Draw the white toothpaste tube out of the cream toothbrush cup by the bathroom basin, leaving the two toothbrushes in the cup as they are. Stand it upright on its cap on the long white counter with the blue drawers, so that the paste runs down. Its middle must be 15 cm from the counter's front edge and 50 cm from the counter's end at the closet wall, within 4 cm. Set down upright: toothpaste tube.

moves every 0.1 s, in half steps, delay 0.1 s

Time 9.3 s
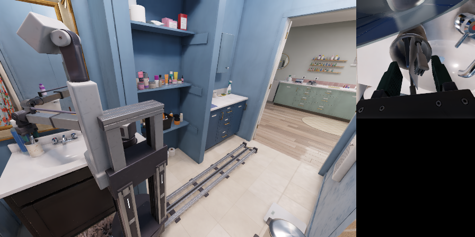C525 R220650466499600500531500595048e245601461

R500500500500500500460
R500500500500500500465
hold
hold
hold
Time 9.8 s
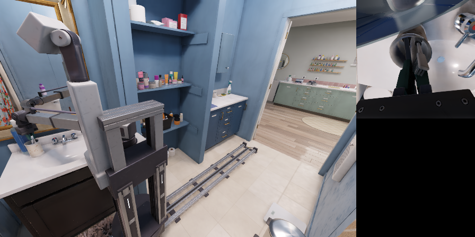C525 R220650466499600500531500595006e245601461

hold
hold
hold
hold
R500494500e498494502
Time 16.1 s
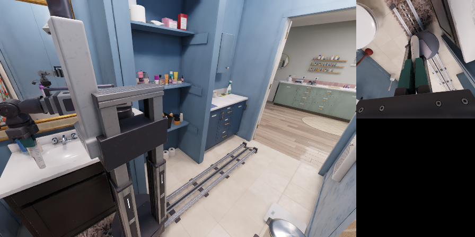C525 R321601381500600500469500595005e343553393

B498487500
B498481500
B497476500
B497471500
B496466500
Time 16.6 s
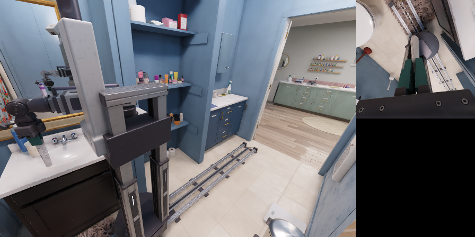C525 R327601386500600500469500595005e349553398

B495461500
B495457500
B495453500
B494449500
B493445500
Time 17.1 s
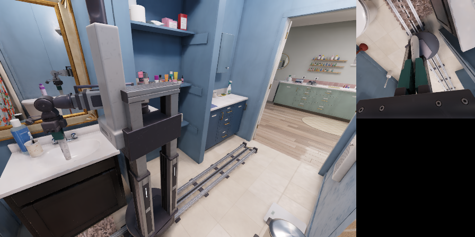C525 R345601399500600500469500595005e367553412

B493442500
B493439500
B493436500
B492433500
B491431500
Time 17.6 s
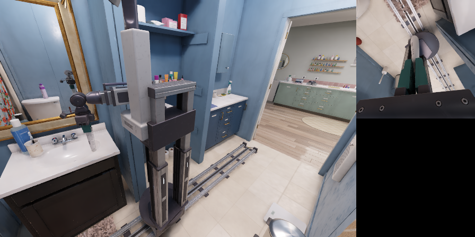C525 R370601420500600500469500595005e392553432

B492429500
B492427500
B491427500
B491427500
B492427500
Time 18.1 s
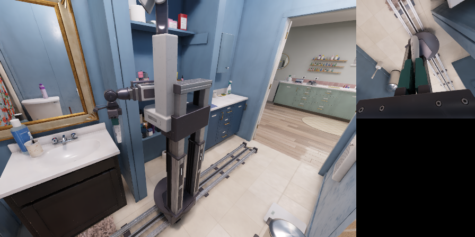C525 R401601444500600500469500595005e423553456

B492426500
B491427500
B491428500
B492430500
B492431500
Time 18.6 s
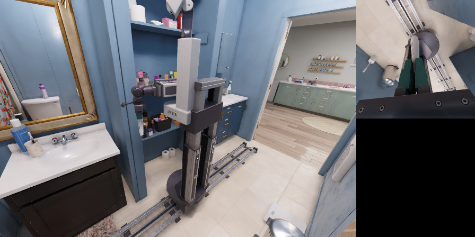C525 R433601469500600500469500595005e455553481

B492434500
B492437500
B493439500
B494443500
B493446500
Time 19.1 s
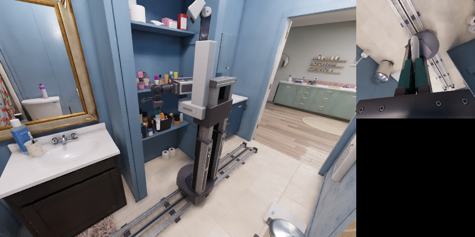C525 R461601491500600500469500595005e483553503

B494450500
B495454500
B495458500
B496463500
B496467500
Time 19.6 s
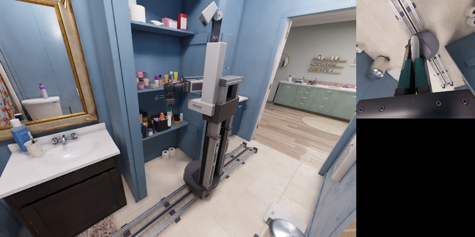C525 R482601508500600500469500595005e504553520

B496472500
B497478500
B498483500
B499488500
B500493500
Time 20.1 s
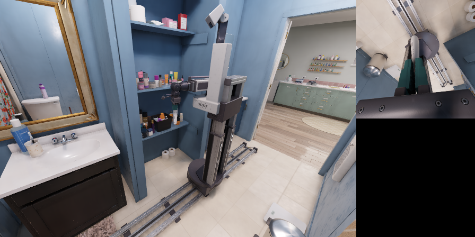C525 R494601516500600500469500595005e515553528

B500497500
B499496500
B498491500
B498485499
B498479499
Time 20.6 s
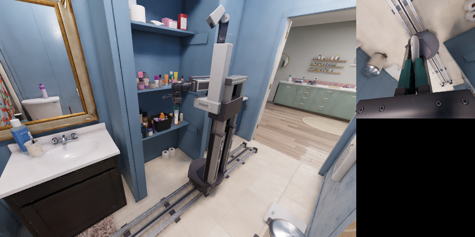C525 R496602518500600500469500595005e518553530

B497473500
B496468500
B496464500
B496460500
B495455500
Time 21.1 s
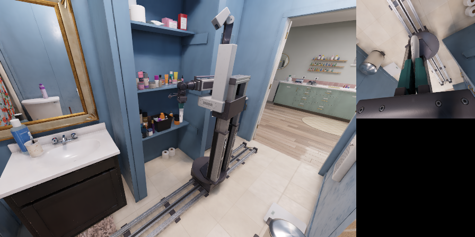C525 R508601528500600500469500595005e530553540

B494451500
B494447500
B493443500
B493440500
B493436500
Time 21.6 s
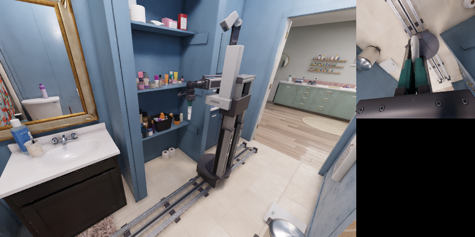C525 R529601545500600500469500595005e552553557

B492434499
B492432499
B492430500
B492429500
B492428500
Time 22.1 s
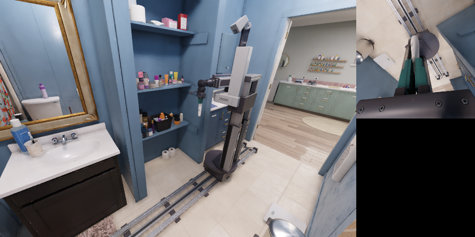C525 R558601568500600500469500595005e580553580

B491427500
B491426500
B492427500
B492426500
B492428499
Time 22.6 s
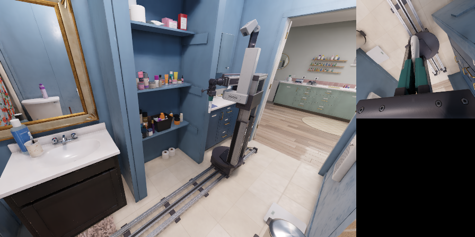C525 R590601593500600500469500595005e612553605

B492430499
B492431500
B492433500
B492435500
B493438500
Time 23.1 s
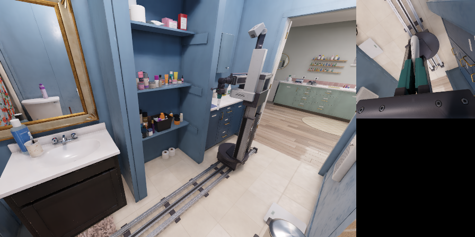C525 R620601617500600500469500595005e642553629

B494441500
B494445500
B494448500
B494452500
B495456499
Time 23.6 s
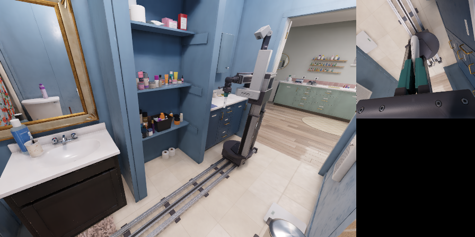C525 R645601637500600500469500595005e667553648

B496461499
B496465500
B497471500
B497476500
B498481500
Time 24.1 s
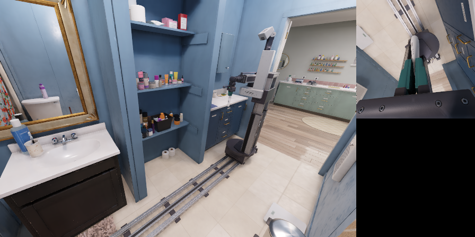C525 R662601650500600500469500595005e684553661

B499486500
B499492500
hold
hold
hold
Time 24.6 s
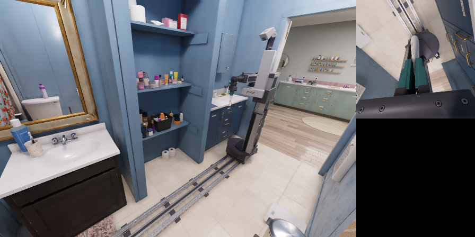C525 R667601654500600500469500595005e689553665

hold
R498498502
R491500518
R481500538
R470500567
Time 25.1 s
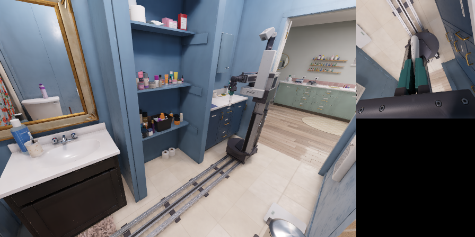C525 R666601655500600500469500595005e688552666

R463500591
R460500606
R463500611
R469500614
R476500615
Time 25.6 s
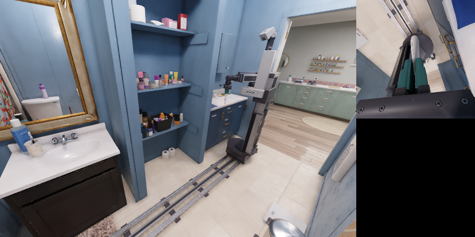C525 R657601677500600499469501595005e681553683

R482500616
R486500617
R495500617
R499500618
R505500617
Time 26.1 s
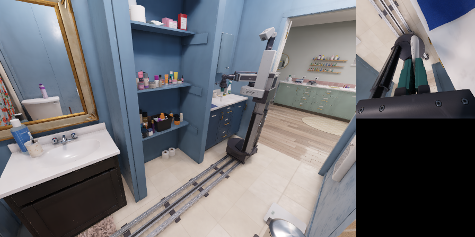C525 R653601706500600499469501595005e678553705

R510500614
R518500615
R522500614
R528500613
R532500612
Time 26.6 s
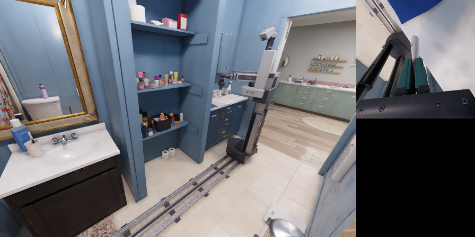C525 R656601735500600499469501595005e680553728

R540500610
R546500609
R551500606
R553500602
R555500595
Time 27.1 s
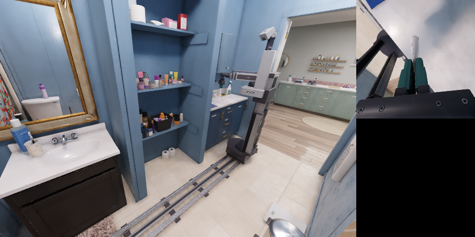C525 R667601762499600499469501595005e688553749

R555500585
R545500564
R530500541
R514500520
hold
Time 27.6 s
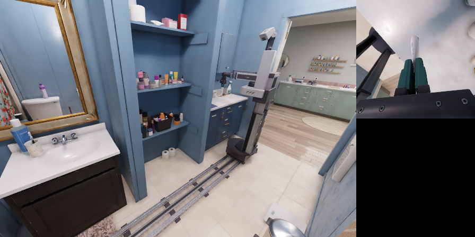C525 R679601781500600499469501595005e696553763

hold
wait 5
R500502498
R500514498e500514498
R500530500e500532498
R500548500e500542500
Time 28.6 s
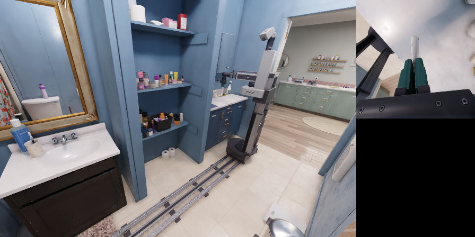C525 R679602781500600500469500595005e697553764

R500558500e500548500
R500562500e500548500
R500560500e500548500
R500560500e500546500
R500558500e500546500
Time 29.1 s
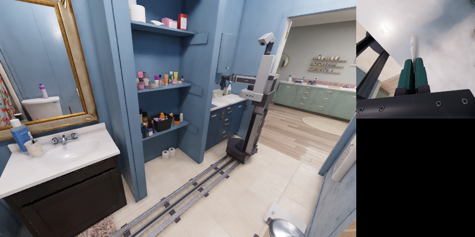C525 R679614781500600500469500595005e697565764

R500560500e500546500
R500554500e500548500
R500542500e500544500
R500524500e500526500
hold
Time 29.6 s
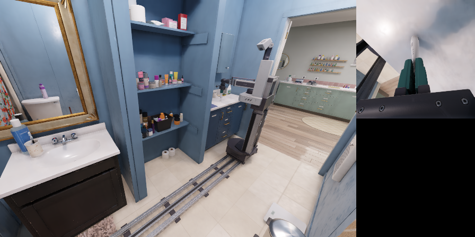C525 R679626781500600500469500595005e697577764

hold
R500500500500500500525
hold
hold
hold
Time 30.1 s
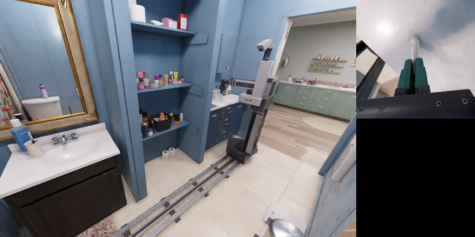C525 R679627781500600500469500595005e697578764

hold
hold
hold
hold
R502502502500500500540
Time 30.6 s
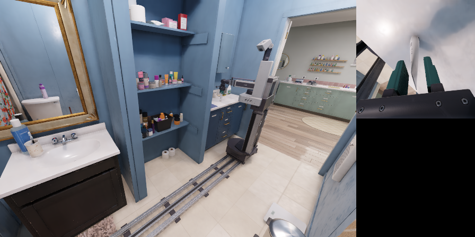C525 R679627781500600500469500595030e697578764

R513502506500500500540
R531500510500500500540
R556500517500500500540
R576500526500500500538
R587500530
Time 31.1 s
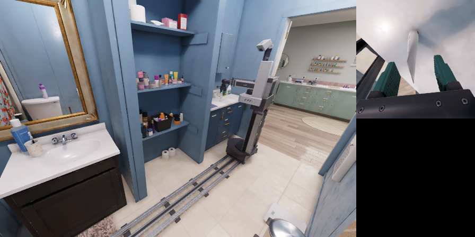C525 R685627783500600500469500595066e702578765

R590500531502500498500
R586498534
R576500536
R557500532
R539500521
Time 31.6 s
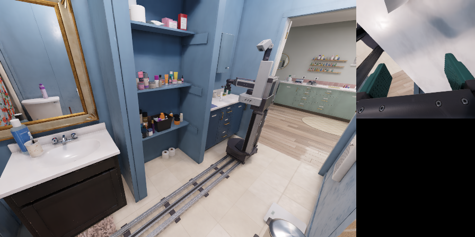C525 R706627791500600500469500595094e719578770

R518498511
R507500505
hold
hold
hold
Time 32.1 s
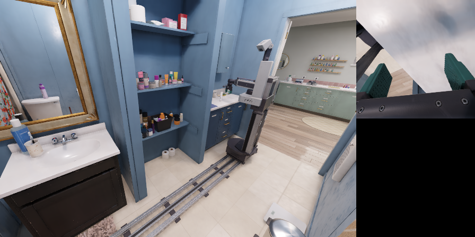C525 R712627794500600500469500595094e723579772

hold
hold
hold
hold
hold
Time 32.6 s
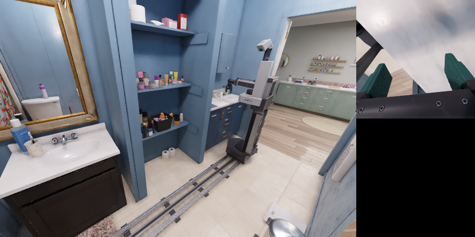C525 R711627794500600500469500595094e723579772

hold
hold
hold
hold
hold
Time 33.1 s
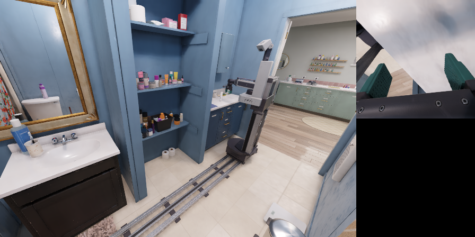C525 R711627794500600500469500595094e723579772

done
